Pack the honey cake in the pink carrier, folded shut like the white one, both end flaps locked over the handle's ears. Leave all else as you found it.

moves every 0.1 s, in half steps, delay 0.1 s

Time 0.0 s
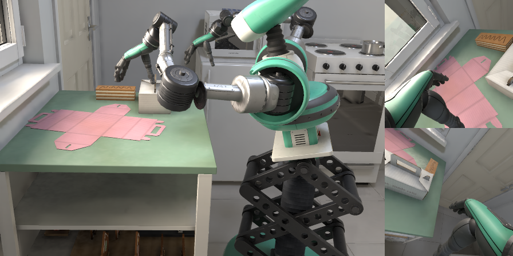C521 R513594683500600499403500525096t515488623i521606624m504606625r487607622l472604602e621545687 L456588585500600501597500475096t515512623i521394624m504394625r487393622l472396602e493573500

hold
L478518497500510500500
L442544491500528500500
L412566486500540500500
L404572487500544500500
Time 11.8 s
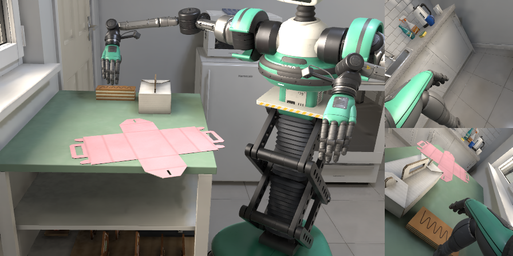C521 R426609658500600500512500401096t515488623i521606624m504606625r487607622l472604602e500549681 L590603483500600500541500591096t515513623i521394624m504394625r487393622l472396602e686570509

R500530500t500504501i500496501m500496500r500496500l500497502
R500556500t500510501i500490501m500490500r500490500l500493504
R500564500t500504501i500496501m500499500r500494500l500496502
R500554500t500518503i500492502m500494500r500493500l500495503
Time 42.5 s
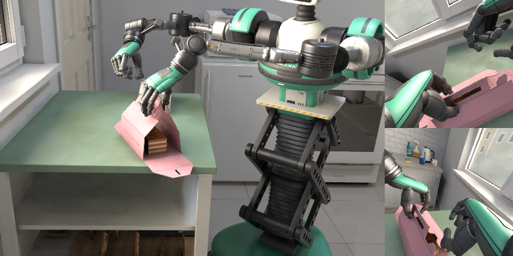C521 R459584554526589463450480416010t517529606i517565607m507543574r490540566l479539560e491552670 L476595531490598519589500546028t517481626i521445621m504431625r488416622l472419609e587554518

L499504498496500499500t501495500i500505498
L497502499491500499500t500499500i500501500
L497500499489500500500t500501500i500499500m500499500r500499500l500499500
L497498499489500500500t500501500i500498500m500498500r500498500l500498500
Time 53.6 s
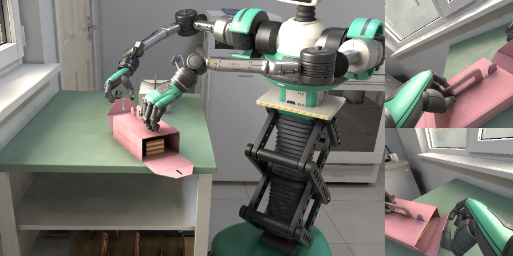C521 R447608571536575445416500445011t517529606i518565608m507543574r490540566l479539560e497551678 L474607527485598511588508546000t517458624i522445622m505458615r487444621l472443609e587559518

R496534501499500498500
R505528490
R519506470 Li499523488m500501500r500497502
R531480451
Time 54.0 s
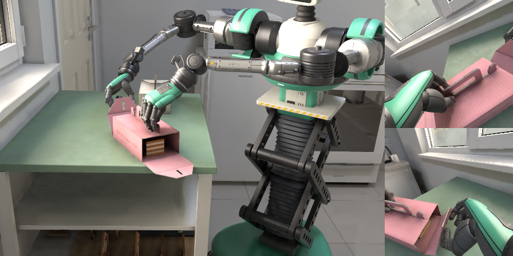C521 R448613570537574444416500445010t518529607i518565608m507543574r490540566l479539560e496552677 L474607527485598511588508546000t517458624i520444623m505458615r487444621l472444609e587559518

R534470446
R531476451
R520486467t500500499
Lt497470485i499524487m500501501l500501500
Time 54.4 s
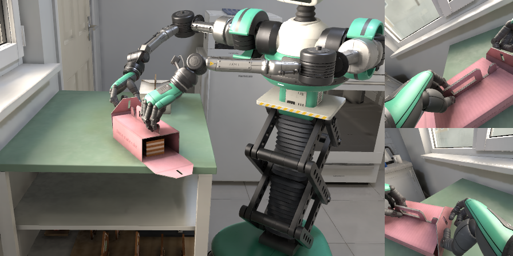C521 R454609560537574444416500445011t518529607i518565608m507543574r490540566l479539560e494552674 L474607527485598511588508546000t517458624i521444623m505458616r487444621l472444609e587559518

hold
Ri500500499
Lt497469484l500501500
hold
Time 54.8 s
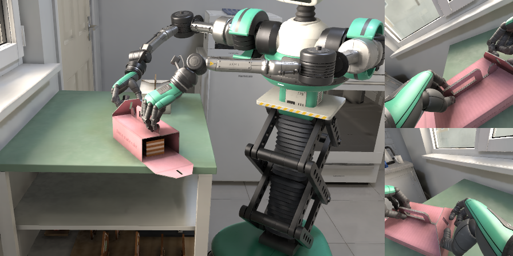C521 R456608559537574444416500445010t518529606i518565608m507543574r490540566l479539560e493552673 L474607527485598511588508547000t517458624i520445623m505458616r487444621l472444609e587559518

R501502496 L501508504
R501502491
R504502488
R505504485i500500501 Lm500499501
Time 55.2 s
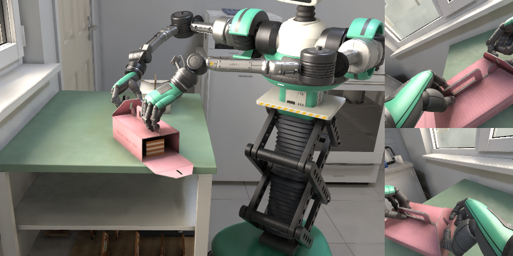C521 R456608558537574444416500445010t518529606i518565607m507543574r490540566l479539560e493552673 L474607527485598511588508547000t517457624i520444623m505458617r487443621l472445609e588559518

R509508484
R509510484
R508514487 Lt497469483m500499502
R505520490
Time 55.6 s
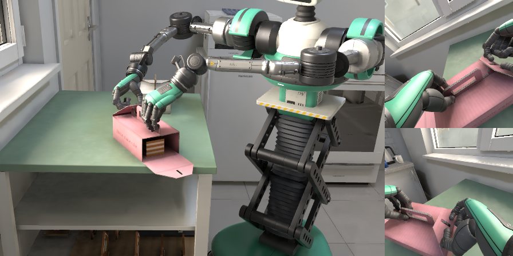C521 R457609555537574444416500445010t518529606i518564607m507543574r490540566l479539560e492553671 L474607527485598511588508547000t517457624i520444623m505458617r487443621l472445609e588559518

R504524494t500500501
R503524497i499501501 Lm500498502
R502518499
Rt499500501
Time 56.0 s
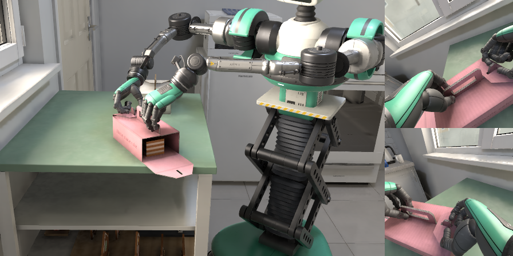C521 R458612554537574443416499445010t518529606i518564607m507543574r490540566l479539560e491554670 L475607527485598511588508547000t517457624i520444624m505458617r488443622l472445609e588559518

R500516500i499502502 Lm500497503
Rt498499501
hold
Lt497478490i500518491m500498502r499499501
R500514500i499503502 L499506503t499493498i500505498m500499501r500500501
R500510500 L499504503t500501500i499500500m500499500r500499500l500499500
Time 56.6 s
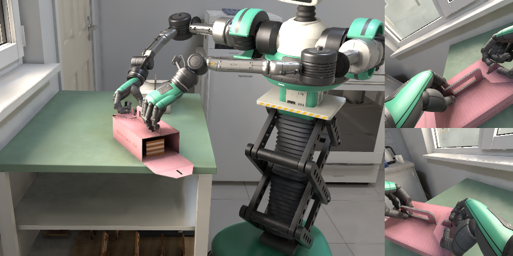C521 R458612554536574443416499445010t518529606i518564607m507543574r490540566l479539560e491554670 L475607527485598511588508547000t518457624i522444624m505457618r488443622l472445609e588559518

Rt497499501 L501502502t499501500i497499500m500498500r500498500l500498500
L500498500t499502499i499499499m500497500r500497500l500497500
L500486500t499502500i500498500m500497501r500496500l500497500
Ri499504502 L501470496500500500500t499508500i500494500m499490503r500494500l500493500
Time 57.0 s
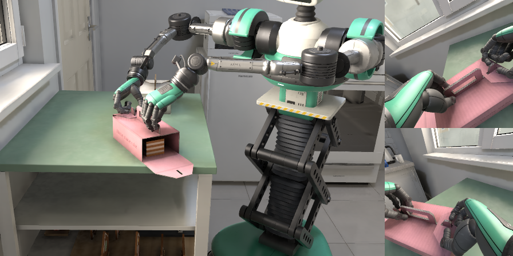C521 R458612553537574443416500445010t518529606i518564607m507543574r490540566l479539560e491554670 L475607527485598512588508547000t518459624i520441624m505455617r488441622l472443609e588559517

L508452487497498497500t498515500i500485501m499484505r500490500l498488500e506470494
L517446471495496493500t498515500i501486501m499477506r500490500l500488500e509462490
Ri499503502 L533452444492492488500i501492501r500494500l500491500e517462481
L542466428490490484500i501499500m500491502e524470479
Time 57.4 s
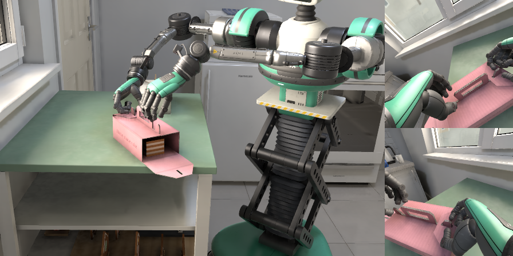C521 R458612553537574443416500445010t518529606i517565608m507543574r490540566l479539560e491554670 L478597523487599510587507548028t516473624i521427625m504435623r488430622l472430609e589554516

Ri499503502 L531482449i500503500m500498501
Rt497499501 L510492481498498494500i500504500
R501512502
hold
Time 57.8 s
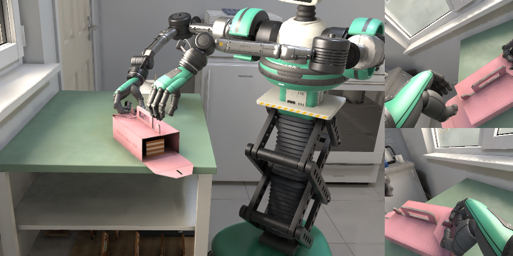C521 R458612553537574443416499445010t517529606i517565608m507543574r490540566l479539560e491554670 L483594515493600505586503551032t515476624i521429625m504430625r488430622l472428609e592550513

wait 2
L497502497
L495504498
Ri499502501
hold
